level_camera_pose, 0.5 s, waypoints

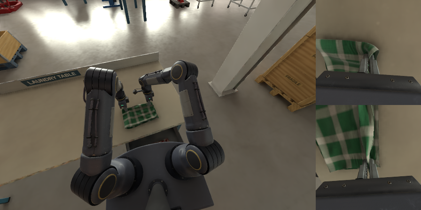R -70 718 472, 6 98 -17, -29 17 94, 5. L -250 717 416, 5 98 -17, -29 18 94, 4. Base. Head -12 57. Camera 1568, 0 84 54, 100 0 0
R483680368506598483471517594005 L437679354505598483471518594004 B500500500 E500500

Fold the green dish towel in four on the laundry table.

R482681368506598483470518594017 L437680354505598483471518594018
